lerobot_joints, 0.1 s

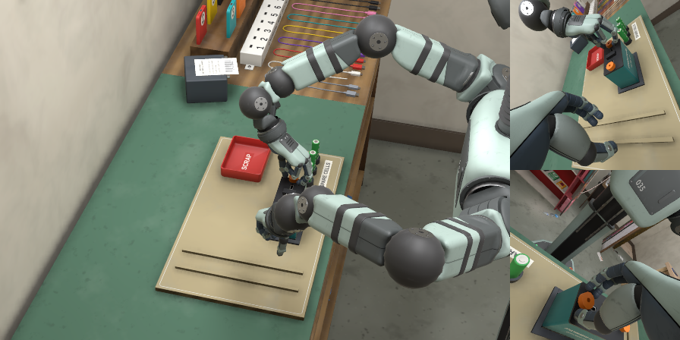R joints 118 -3 22 65 -26 -86 -120, 480 -46 964, 0 0 -100, -96 29 0, 26, tips 12 19 104, 20 59 105, 5 57 104, -8 36 48. L joints 141 54 39 116 32 -18 -79, 471 197 1000, 0 0 -100, -57 82 0, 34, tips 13 -16 104, 20 -62 105, 5 -62 105, -8 -34 55. Torso joints 721. Base. Camera 265 1357 2236, 16 -73 -66, -97 -23 2
{"right_j1.pos": 118.0, "right_j2.pos": -2.6, "right_j3.pos": 21.5, "right_j4.pos": 64.7, "right_j5.pos": -26.1, "right_j6.pos": -85.6, "right_j7.pos": -120.2, "right_grip.pos": 32, "right_thumb_x.pos": 12.3, "right_thumb_y.pos": 19.3, "right_thumb_z.pos": 104.1, "right_index_x.pos": 20.4, "right_index_y.pos": 58.5, "right_index_z.pos": 105.3, "right_middle_x.pos": 5.1, "right_middle_y.pos": 56.9, "right_middle_z.pos": 104.3, "right_ring_x.pos": -8.2, "right_ring_y.pos": 35.9, "right_ring_z.pos": 47.8, "left_j1.pos": 140.7, "left_j2.pos": 53.9, "left_j3.pos": 38.6, "left_j4.pos": 115.7, "left_j5.pos": 32.4, "left_j6.pos": -18.2, "left_j7.pos": -78.8, "left_grip.pos": 42, "left_thumb_x.pos": 12.8, "left_thumb_y.pos": -16.0, "left_thumb_z.pos": 104.2, "left_index_x.pos": 19.6, "left_index_y.pos": -62.2, "left_index_z.pos": 105.2, "left_middle_x.pos": 5.4, "left_middle_y.pos": -62.2, "left_middle_z.pos": 105.3, "left_ring_x.pos": -8.3, "left_ring_y.pos": -33.9, "left_ring_z.pos": 55.5, "t1.pos": 721.1, "forward.pos": 0.0, "left.pos": 0.0, "turn_left.pos": 0.0}

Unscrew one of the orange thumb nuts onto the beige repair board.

{"right_j1.pos": 121.9, "right_j2.pos": 5.3, "right_j3.pos": 24.5, "right_j4.pos": 75.6, "right_j5.pos": -19.2, "right_j6.pos": -70.0, "right_j7.pos": -106.6, "right_grip.pos": 33, "right_thumb_x.pos": 12.4, "right_thumb_y.pos": 19.6, "right_thumb_z.pos": 104.1, "right_index_x.pos": 20.4, "right_index_y.pos": 58.8, "right_index_z.pos": 105.3, "right_middle_x.pos": 5.1, "right_middle_y.pos": 59.3, "right_middle_z.pos": 105.3, "right_ring_x.pos": -8.2, "right_ring_y.pos": 35.2, "right_ring_z.pos": 51.2, "left_j1.pos": 140.7, "left_j2.pos": 54.0, "left_j3.pos": 38.5, "left_j4.pos": 115.8, "left_j5.pos": 32.4, "left_j6.pos": -18.2, "left_j7.pos": -78.9, "left_grip.pos": 41, "left_thumb_x.pos": 12.9, "left_thumb_y.pos": -15.2, "left_thumb_z.pos": 104.4, "left_index_x.pos": 20.1, "left_index_y.pos": -62.5, "left_index_z.pos": 105.4, "left_middle_x.pos": 5.4, "left_middle_y.pos": -62.4, "left_middle_z.pos": 105.3, "left_ring_x.pos": -9.1, "left_ring_y.pos": -33.8, "left_ring_z.pos": 55.6, "t1.pos": 721.1, "forward.pos": -0.2, "left.pos": -0.1, "turn_left.pos": 0.0}
